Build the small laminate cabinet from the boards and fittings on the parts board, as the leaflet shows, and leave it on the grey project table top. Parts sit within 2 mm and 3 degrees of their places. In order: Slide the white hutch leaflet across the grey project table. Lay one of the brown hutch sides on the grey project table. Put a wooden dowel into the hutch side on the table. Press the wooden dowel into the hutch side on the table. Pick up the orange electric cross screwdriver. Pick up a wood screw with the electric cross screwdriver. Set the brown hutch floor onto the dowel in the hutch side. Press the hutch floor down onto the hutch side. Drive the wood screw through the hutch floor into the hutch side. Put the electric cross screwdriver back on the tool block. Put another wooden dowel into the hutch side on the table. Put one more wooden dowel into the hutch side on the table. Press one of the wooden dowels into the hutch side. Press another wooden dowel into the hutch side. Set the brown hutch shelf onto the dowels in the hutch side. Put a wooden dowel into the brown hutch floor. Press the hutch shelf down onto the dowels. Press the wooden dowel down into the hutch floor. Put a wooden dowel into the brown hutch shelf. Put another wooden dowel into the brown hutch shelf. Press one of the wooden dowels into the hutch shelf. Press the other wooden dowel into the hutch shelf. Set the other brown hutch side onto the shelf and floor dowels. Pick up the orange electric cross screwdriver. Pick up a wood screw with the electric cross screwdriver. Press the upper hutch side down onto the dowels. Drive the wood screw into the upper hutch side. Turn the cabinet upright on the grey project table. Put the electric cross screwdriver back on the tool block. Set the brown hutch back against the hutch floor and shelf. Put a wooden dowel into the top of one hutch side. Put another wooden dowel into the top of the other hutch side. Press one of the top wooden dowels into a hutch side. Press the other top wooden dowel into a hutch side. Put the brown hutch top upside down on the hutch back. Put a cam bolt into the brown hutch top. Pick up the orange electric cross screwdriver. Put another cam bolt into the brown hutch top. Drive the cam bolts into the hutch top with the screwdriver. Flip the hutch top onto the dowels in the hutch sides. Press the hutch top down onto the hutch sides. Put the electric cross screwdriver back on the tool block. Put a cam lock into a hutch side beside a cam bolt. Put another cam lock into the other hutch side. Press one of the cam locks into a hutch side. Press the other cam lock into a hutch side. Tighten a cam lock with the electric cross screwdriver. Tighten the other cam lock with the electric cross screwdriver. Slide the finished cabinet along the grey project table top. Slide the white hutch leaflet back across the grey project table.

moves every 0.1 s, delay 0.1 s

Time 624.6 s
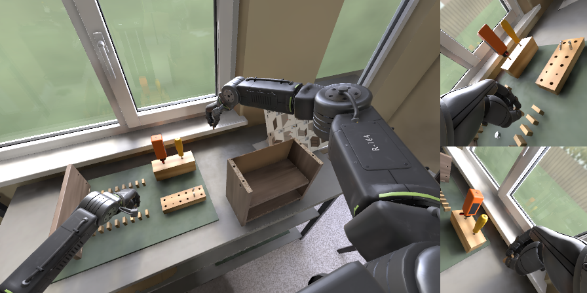C544 R496611399500600500433500575000t513533603i520545605m505545604r492535548l482535543e562552328 L424657334499600499503499400000t513465603i520452605m505455604r492464549l482466544e401606239 E478544

R505494504
R502497501
hold
hold
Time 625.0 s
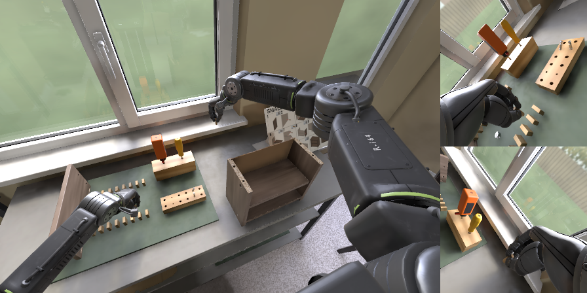C544 R499609402500600500433500575000t513533603i520545605m505545604r492535548l482535543e562552328 L424657334499600499503499400000t513465603i520452605m505455604r492464549l482466544e402606239 E478544

hold
hold
hold
R500499497
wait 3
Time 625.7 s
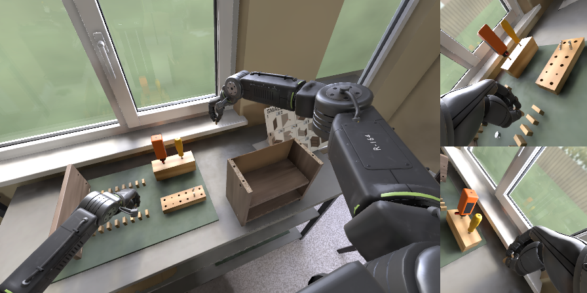C544 R498609402500600500434500575000t513533603i520545605m505545604r492535548l482535543e562552328 L424657334499600499503499400000t513465603i520452605m505455604r492464549l482466544e402606239 E478544

hold
B497495500
B490488500
B483478500
B477470500
